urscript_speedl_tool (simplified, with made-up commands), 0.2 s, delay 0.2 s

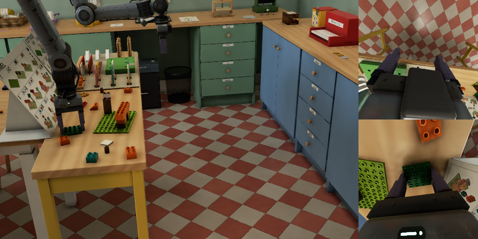R -412 616 1366, 0 100 0, -96 0 -29, 63. L -99 495 2015, 0 100 0, 9 0 -100, 94. Base. Camera 1389, -2 40 92, 100 4 0

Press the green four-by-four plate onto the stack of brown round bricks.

right: speedl(in_tool([-0.034, -0.045, -0.080, 0.00, 0.00, 0.10]), a=5)
right: rq_move(109)
left: speedl(in_tool([0.000, 0.000, 0.000, 0.00, 0.00, 0.00]), a=5)
left: rq_move(0)
set_base([0.000, 0.000, 0.00])
